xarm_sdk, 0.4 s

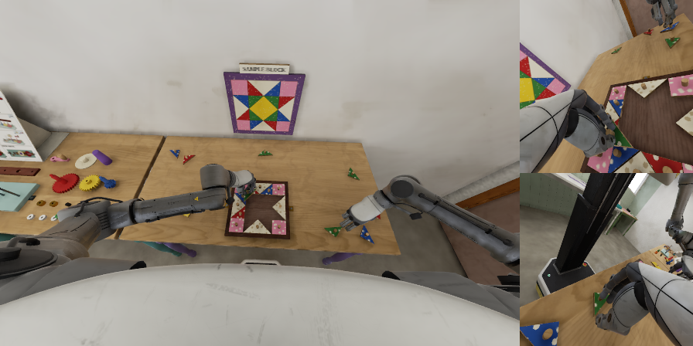R 338 -353 873, 0 0 -100, -42 91 0, 27, tips 15 29 135, 25 72 135, 7 72 135, -11 43 71. L 468 70 873, 0 1 -100, -63 77 0, 3, tips 17 -39 134, 26 -61 135, 6 -56 135, -11 -46 62. Base. Head 2 57. Camera 124 1 1557, 54 2 -84, 4 -100 0
right.set_servo_cartesian([338.4, -352.5, 872.6, 179.8, 0.2, -155.2])
right.set_gripper_position(223)
right.move_thumb(14.9, 28.7, 134.5)
right.move_index(25.2, 71.9, 135.3)
right.move_middle(7.2, 72.2, 135.5)
right.move_ring(-11.1, 43.3, 71.1)
left.set_servo_cartesian([468.1, 70.4, 873.2, 179.9, 0.4, -140.7])
left.set_gripper_position(27)
left.move_thumb(16.7, -38.9, 133.8)
left.move_index(25.9, -60.5, 135.3)
left.move_middle(6.3, -56.3, 135.2)
left.move_ring(-10.7, -45.6, 62.0)
base.move(0.0, 0.0, 0.0)
head.move(2.1, 57.1)

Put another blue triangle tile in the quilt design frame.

right.set_servo_cartesian([317.0, -423.6, 869.9, 179.9, -0.3, -148.0])
right.set_gripper_position(226)
right.move_thumb(14.8, 28.4, 134.5)
right.move_ring(-11.1, 43.4, 70.7)
left.set_servo_cartesian([463.9, 56.0, 850.4, 180.0, -0.3, -148.3])
left.set_gripper_position(0)
left.move_thumb(16.1, -44.9, 132.0)
left.move_index(24.7, -55.8, 133.7)
left.move_middle(7.0, -55.2, 133.9)
left.move_ring(-10.6, -44.8, 62.5)
head.move(2.0, 57.0)
